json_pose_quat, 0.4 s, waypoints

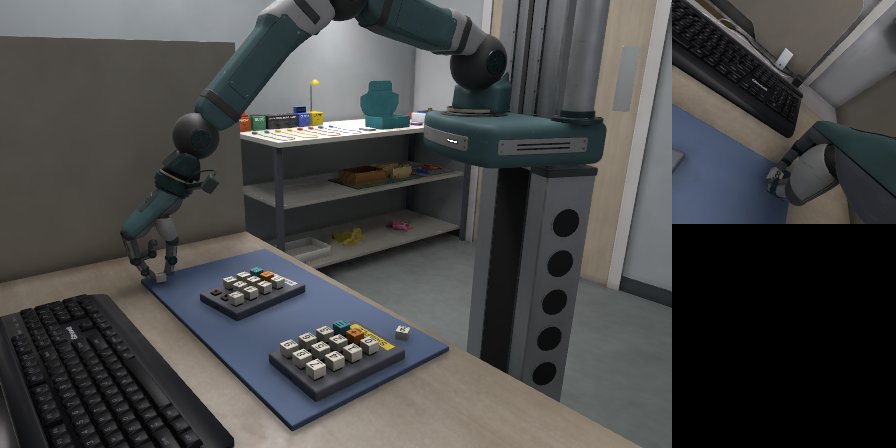R 710 171 32, -13 -3 -99, 96 23 -14, 5, tips 15 31 125, 16 59 125, 6 44 72. Camera 586 1008 365, -21 -93 -30, -98 22 0
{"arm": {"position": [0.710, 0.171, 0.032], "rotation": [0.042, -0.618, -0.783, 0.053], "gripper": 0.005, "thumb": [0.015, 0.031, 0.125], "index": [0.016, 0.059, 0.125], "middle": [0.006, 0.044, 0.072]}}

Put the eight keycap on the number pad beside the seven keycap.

{"arm": {"position": [0.700, 0.182, 0.062], "rotation": [0.043, -0.607, -0.791, 0.059], "gripper": 0.000, "thumb": [0.016, 0.036, 0.123], "index": [0.017, 0.053, 0.124], "middle": [0.006, 0.044, 0.068]}}
